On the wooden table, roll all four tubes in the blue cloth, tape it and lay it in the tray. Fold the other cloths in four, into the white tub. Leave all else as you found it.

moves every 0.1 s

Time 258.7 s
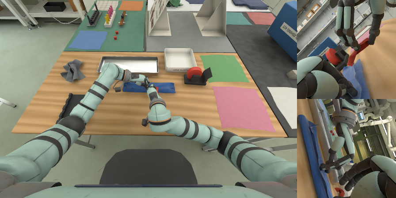C559 R508614329524579557461454580020t513523604i518556605m503556605e576612269 L498623346545589496411544488000t510450599i516464603m504467601e426603282 E500552

Lt504489493
L500501499t504489493
Lt505489493i499512494m500504499
hold
hold
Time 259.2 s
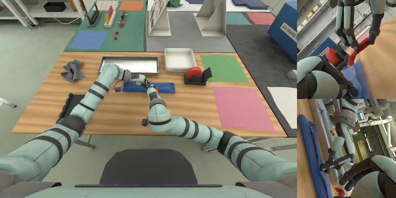C559 R508614329524579557461454580020t513523604i518556605m503556605e576612269 L498624346545589496411544488000t511450599i517463604m504467601e426603283 E500552

hold
hold
hold
hold
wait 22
L500502500
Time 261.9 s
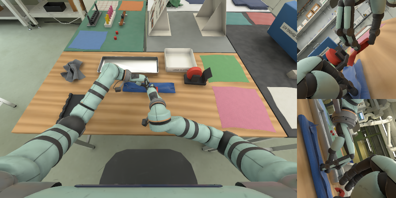C559 R508614329524579557461454580020t513523604i518556605m503556605e576612269 L498623346545589496411544488000t512450599i517464603m504467602e426603283 E500552

L500502502
L500501504
L500501505
L500501505
L500500505
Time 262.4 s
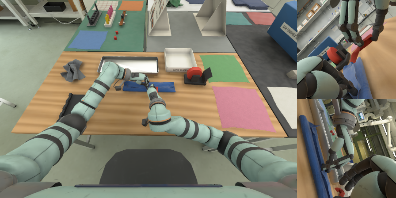C559 R508614329524579557461454580020t513523604i518556605m503556605e576612269 L498624348545589496411544488000t512450599i517464603m504467602e427602284 E500552

L500499506
L499499506
L500499506
L500499506
L500500506
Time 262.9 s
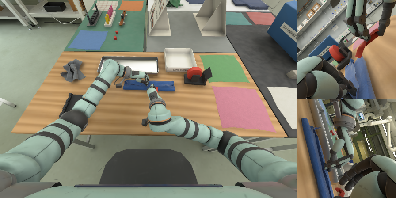C559 R508614329524579557461454580020t513523604i518556605m503556605e576612269 L498624352545589495411544488000t512450599i517464603m504468602e429600287 E500552

L500499505
L500499505
L500500504
L500499503
hold
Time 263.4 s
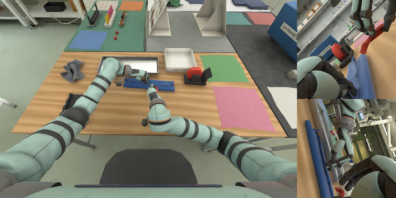C559 R508614329524579557461454580020t513523604i518556605m503556605e576612269 L498624355545589495411544488000t512450599i517464603m504468602e430598289 E500552

L500500501
hold
hold
hold
hold
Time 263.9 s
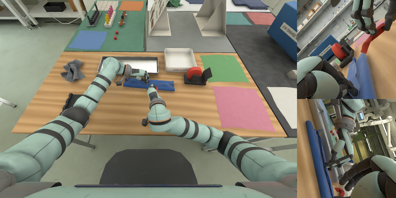C559 R508614329524579557461454580020t513523604i518556605m503556605e576612269 L498624355545589496411544488000t512450599i517464603m504468602e431598290 E500552

hold
hold
hold
hold
hold
hold
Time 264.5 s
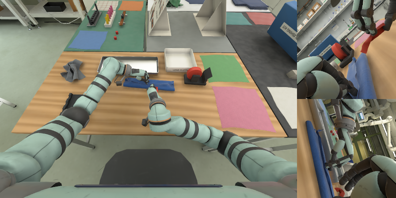C559 R508614329524579557461454580020t513523604i518556605m503556605e576612269 L498624355545589496411544488000t512450599i517464603m504468602e431598290 E500552

hold
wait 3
R500499501
R500499502
R500499504
R500499507
